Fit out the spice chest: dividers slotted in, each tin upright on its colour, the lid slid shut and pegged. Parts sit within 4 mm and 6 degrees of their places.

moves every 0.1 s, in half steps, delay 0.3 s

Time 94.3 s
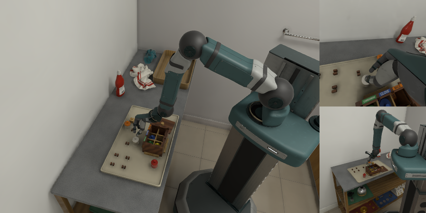C545 R489738442470588464444514582005t515532624i515561626m506544574e540602434

R500528498
R500518500
hold
R500502500
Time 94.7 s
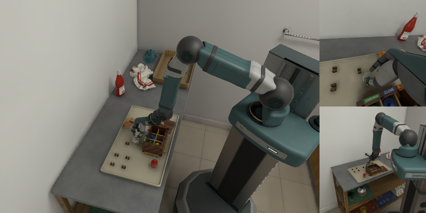C545 R489744442471588464443514581011t515528624i515565626m506544574e539607434

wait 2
Rt500505500i500494500
hold
Ri501494500
Rt500504500i501493500
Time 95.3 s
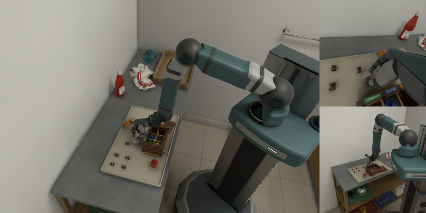C545 R489746442470588464443514581011t515528624i515565626m506544574e538610434

Rt500504500i501494500
Ri501493499
Rt500503499i500495498
Rt500507497i501492496m500500498
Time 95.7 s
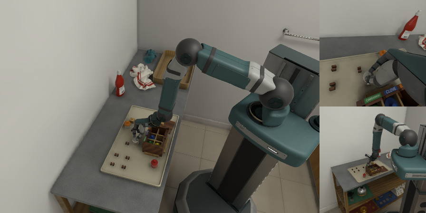C545 R489746442470588464443514581003t515533624i516558626m506544574e538610434

Rt501512496i502488495m500500497
hold
Rm500500497
Rm500500497
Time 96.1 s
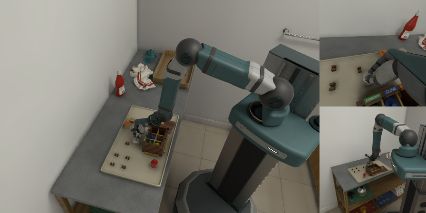C545 R489746442470588464443514581002t515533624i516555626m506544574e538610434

R500500500m500500497
hold
Rm500500497
hold
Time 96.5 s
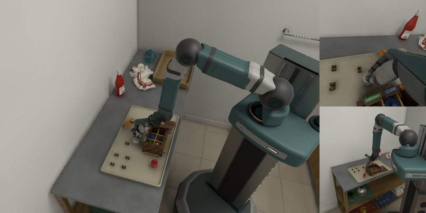C545 R489746442470588464443514581001t515534624i516555625m506544570e538610434

R500494500
R500480500m500500497
R502460500
R502442500
R506426500m500501498
